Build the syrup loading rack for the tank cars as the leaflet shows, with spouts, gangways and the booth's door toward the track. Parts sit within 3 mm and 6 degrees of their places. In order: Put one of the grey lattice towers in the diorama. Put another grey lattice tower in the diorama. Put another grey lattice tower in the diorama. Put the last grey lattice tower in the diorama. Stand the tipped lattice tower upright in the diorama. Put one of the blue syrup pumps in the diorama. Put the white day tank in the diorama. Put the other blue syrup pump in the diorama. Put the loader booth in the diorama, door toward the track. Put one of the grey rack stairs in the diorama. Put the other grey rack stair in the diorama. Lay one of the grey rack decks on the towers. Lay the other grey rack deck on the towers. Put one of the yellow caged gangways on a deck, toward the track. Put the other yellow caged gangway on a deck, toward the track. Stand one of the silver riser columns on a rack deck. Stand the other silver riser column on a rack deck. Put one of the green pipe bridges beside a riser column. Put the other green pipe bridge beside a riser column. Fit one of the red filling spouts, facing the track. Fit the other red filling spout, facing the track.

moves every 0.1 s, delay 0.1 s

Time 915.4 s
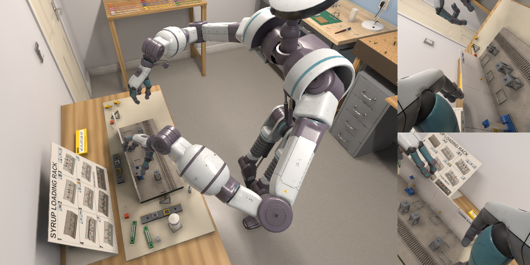C547 R427721513500600501424501435018t521531653i523585655m509555593e503690627 L430727421454587480557511418110t522506653i530378656m505373654e558716353

R493500541500480500500 L521507466504501492500t500489500i500504498m500511500
R492500542500478499500 L523508460504501491500t499489500i500504499m500511500
R492500541499479499500 L526511455504501490500t500489500i500507500m500511500
R492500538499480499500 L527512453505501489500t500489500i500510500m500511500
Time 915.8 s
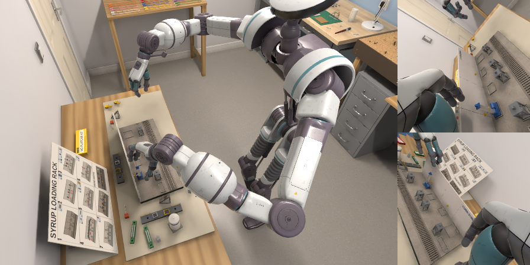C547 R425721529500600501444501417018t521531653i523585655m509555593e510683636 L438728409463591484557509418086t522492653i530385654m505386654e566712346

R494500534500483500500 L528513452505501489500t500496500i500511500m500511500
R494499528500486500500 L528514452505501489500t500498500i500510500m500511500
R497500517501491499500 L528514452505501489500t500498500i500505500m500505500
L527513454505501489500i500505500m500504500
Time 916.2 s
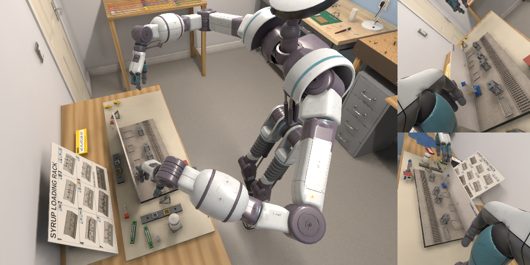C547 R423720543499600500465500406018t521531653i523585655m509555593e514679639 L449733390476596490556506418064t522484653i530398655m505401654e578707339

L525513458504501490500t500497500i500505500
L522512461503501490500i500502500
L520511465503501491500t500491499i500506499m500504499
L518509468503500492500t500499500i500501500m501500500
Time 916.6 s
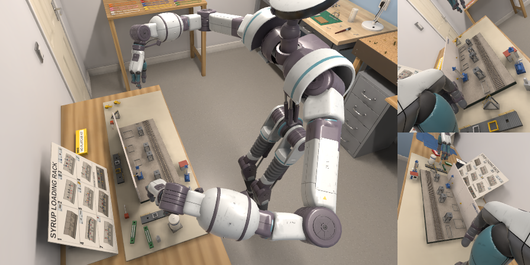C547 R422720544500600500469500405018t521531653i523585655m509555593e514679639 L460739373489599496556503417057t522481653i530403655m505404654e586703335

L516509472502500493500m500499500
L514507476502501494500
L509505486
hold
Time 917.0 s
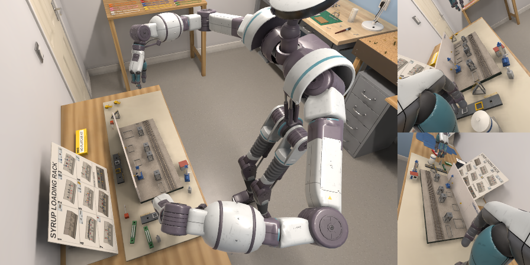C547 R423720544501600500469501405018t521531653i523585655m509555593e514679639 L467742361498600500555501416054t521479653i530405655m506405654e589701333

L500501500
hold
hold
L505504509
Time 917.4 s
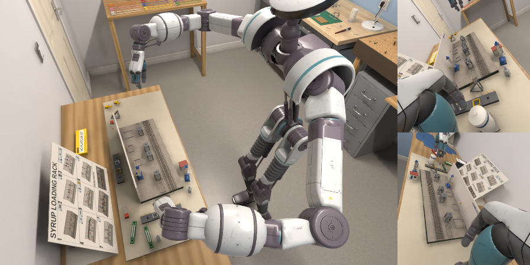C547 R422720544501600500469501405018t521531653i523585655m509555593e514679639 L467743360499600500555501416055t521480653i530405655m506404654e589701333

R500500500 L510508517
L511514517
L508516511
L504518506
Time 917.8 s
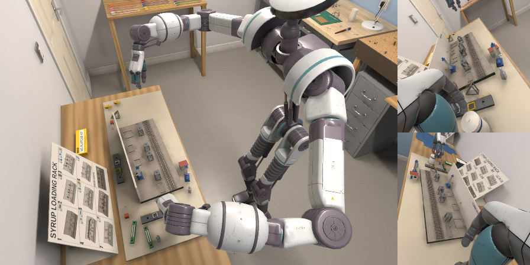C547 R422720544501600500469501405018t521531653i523585655m509555593e514679639 L470745364499600500555500416055t521480653i530405655m506404654e592702333

L501515503
L500509500
hold
L500500500500501500500
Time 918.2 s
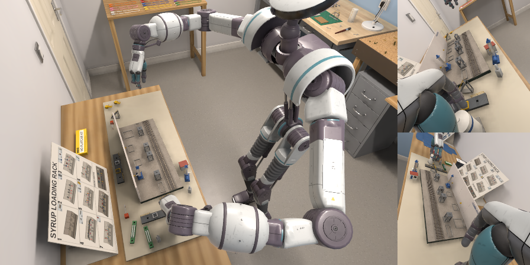C547 R422721544501600501469501405018t521531653i523585655m509555593e514679639 L471752366499600500555501416055t521480653i530405655m506404654e593704334

L500500500
hold
hold
Lt500497500i500503500m500503500
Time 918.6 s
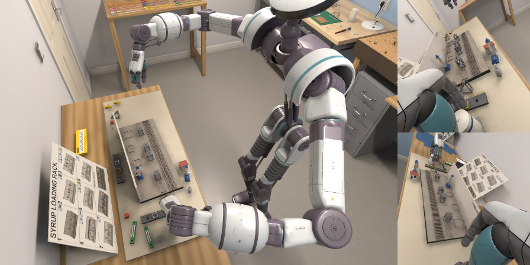C547 R422720544501600501469501405018t521531653i523585655m509555593e514679639 L471752366499600500554501416055t521480653i530405655m506404654e593704334

Lt500495500i500505500m500504500
Li500505500m500504500
Lt500496500i500505500m500504500
Lt500497500i500505500m500504500
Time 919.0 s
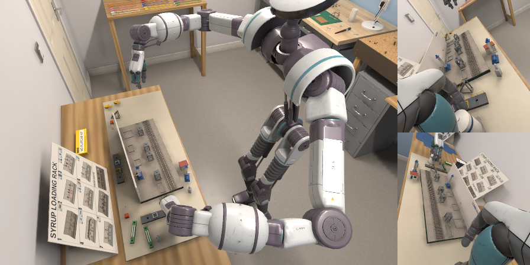C547 R422720544501600501469501405018t521531653i523585655m509555593e514679639 L471752366499600500554501416046t522475653i530410655m506408654e593704334

Lt500497500i500505500m500504500
Lt500497500i500505500m500504500
Lt500497500i500505500m500504500
Lt500501500i501500500m500504500
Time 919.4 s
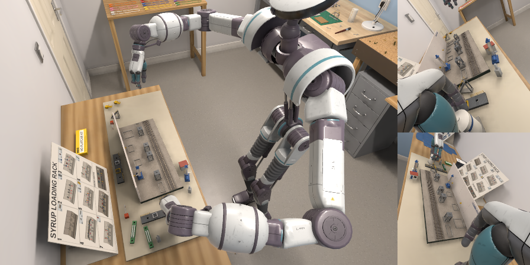C547 R422720544501600501469501405018t521531653i523585655m509555593e514679639 L471752366499600500554501416038t522473653i530415655m506414654e593704334

Li500499500m500504500
Lt500499500i500502500m500499500
L500499499t500494499i500505499m500499500
L500497499t500493499
L500494500t500495499i500503499m500501500
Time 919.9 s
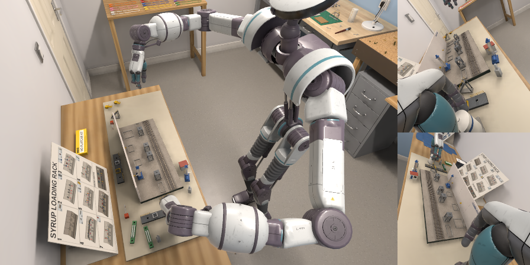C547 R422720544501600501469501405018t521531653i523585655m509555593e514679639 L471752366499600500554501416037t522473653i530416655m506415654e593704334

L500490501
L500487500t500496500i500503500m500502500
L500490500
Lt500495499m500503499
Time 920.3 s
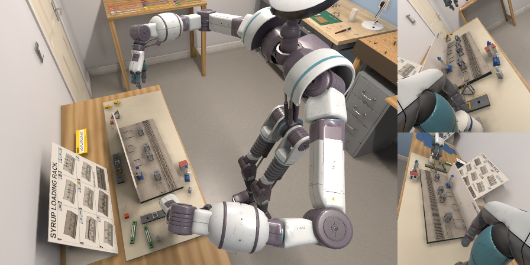C547 R422720544501600501469501405018t521531653i523585655m509555593e514679639 L471748366499600500554501416035t521471653i530417654m505415655e593703333

Lt501494499i499504499
hold
Lt501493499i500505499m501504499
L500492500i500505499
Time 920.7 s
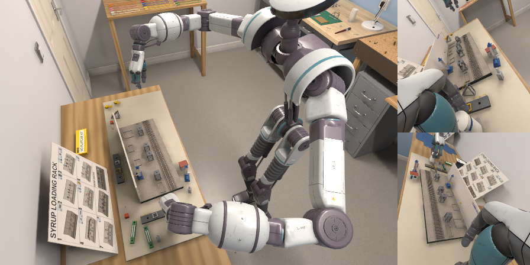C547 R422720544501600501469501405018t521531653i523585655m509555593e514679639 L471747366499600500554501416034t522471653i530418655m505415654e593702333

L499480501
L497468505e494488495
L493462513
L487464525499501500500
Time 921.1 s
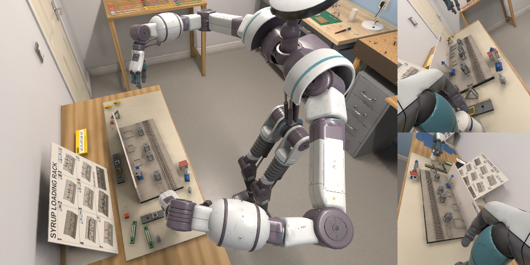C547 R422720544501600501469501405018t521531653i523585655m509555593e514679639 L471740366499600500554501416034t522471653i530418655m506416654e592700332

L479470538499502500500
L473480549498503500500
L469486554498503501500
L469491556498503501500
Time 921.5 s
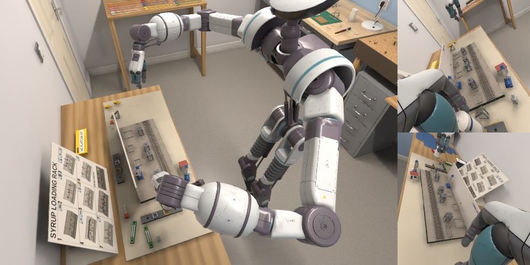C547 R423720544501600501469501405018t521531653i523585655m509555593e513679639 L464728380499600499552499415034t522471653i530418655m506416654e580700335

L470493556499502501500
L470496557499502501500e456506522
L470498556499503501500
L469499556498503502500
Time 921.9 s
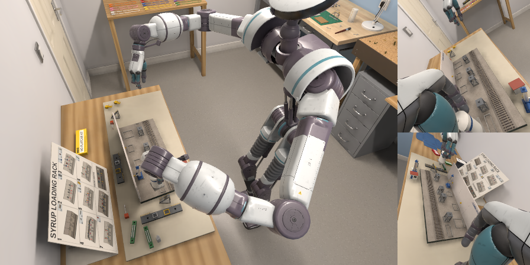C547 R422720544501600501469501405018t521531653i523585655m509555593e513679639 L452726403499600496549498413034t522471653i530418655m506416654e562704343

L469501556498503502500
L469501557
L470500556499503501500
L470502556499503501500
